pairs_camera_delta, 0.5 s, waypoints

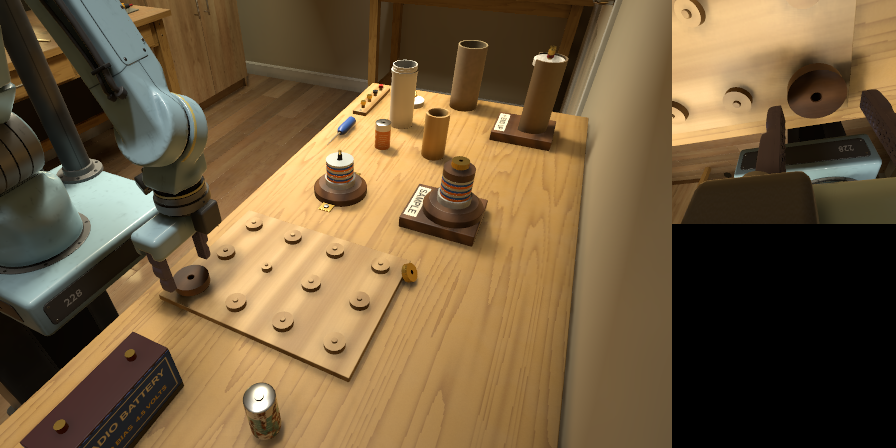R -194 41 621, 3 77 63, -45 58 -68, 59. Camera 473, -2 -78 -63

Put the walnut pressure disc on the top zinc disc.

position x=+0 y=+17 z=+11
